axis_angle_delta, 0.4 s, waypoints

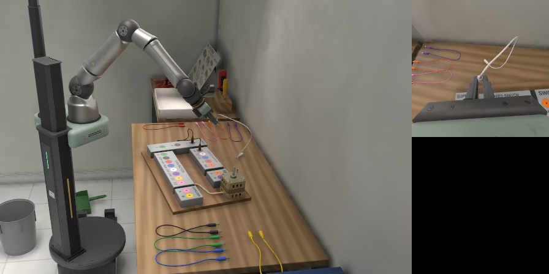R 328 -591 1047, 56 -32 -77, -50 -87 0, 11. Base. Camera -1088 -1636 1805, 72 55 -43, 63 -78 5

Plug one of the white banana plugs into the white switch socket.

position: -7.9 -0.1 -6.2; rotation: 0.59 0.57 0.58 0.2; gripper: 0.0
base: 0.0 0.0 0.0
